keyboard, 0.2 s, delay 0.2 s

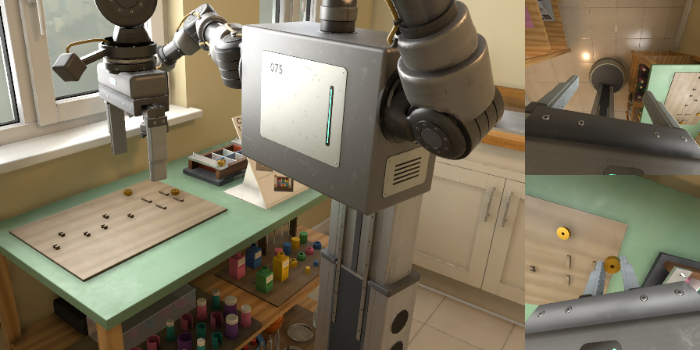R -340 578 1545, 0 100 1, 19 0 98, 26. L -164 241 633, 0 100 0, -62 0 79, 110. Base. Camera 693, 1 38 92, 100 -2 0

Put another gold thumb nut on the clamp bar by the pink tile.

R> d34 r5 w39 q14 x26
